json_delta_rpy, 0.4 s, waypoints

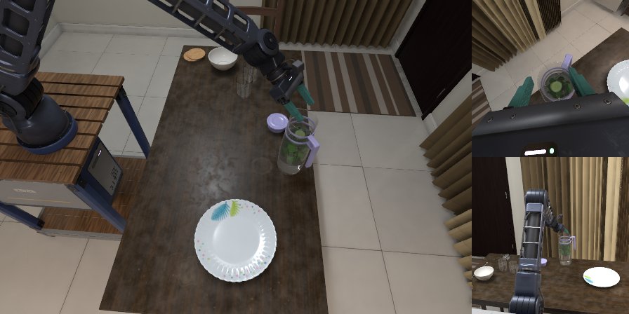R 1071 -84 305, 67 -34 -66, -45 -89 0, 70. Camera 906 -656 878, -4 55 -83, 100 8 0

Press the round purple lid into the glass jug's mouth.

{"arm": {"position": {"x": -23.5, "y": 94.4, "z": -0.6}, "rotation": {"roll": 0.0, "pitch": 0.0, "yaw": -0.1}, "grip": 1.00}}
